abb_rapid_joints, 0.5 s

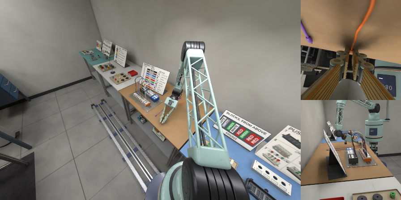R joints 27 70 97 23 72 6, 548 -124 25, -52 69 -50, -80 -60 0, 8. Torso joints 228. Base. Head -20 44. Camera 57 182 861, 67 -25 -70, -34 -94 0
MoveAbsJ [27.4,69.5,96.7,23.4,72.5,6.3], vmax, fine, tool0;
g_MoveTo 8.1;
Set_torso [227.5];
Set_base [0.0,0.0,0.0];
Set_head [-20.1,44.1];

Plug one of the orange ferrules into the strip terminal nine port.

MoveAbsJ [25.0,64.2,101.4,20.7,71.0,10.8], vmax, fine, tool0;
g_MoveTo 4.7;
